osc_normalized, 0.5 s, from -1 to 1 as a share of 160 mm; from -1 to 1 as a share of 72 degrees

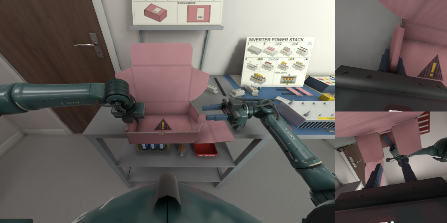R 435 -157 887, -1 100 -8, -100 -1 2, 45. L 461 143 822, 39 2 -92, -1 -100 -3, 9. Base. Head 0 42. Camera 112 -1 1183, 74 0 -67, 0 -100 0

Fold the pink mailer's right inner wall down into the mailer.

[0.002, 0.134, -0.237, -0.097, -0.017, -0.003, 0.42, 0.000, 0.000, 0.000, 0.000, 0.000, 0.000, 1.00, 0.000, 0.000, 0.000, 0.000, 0.000]
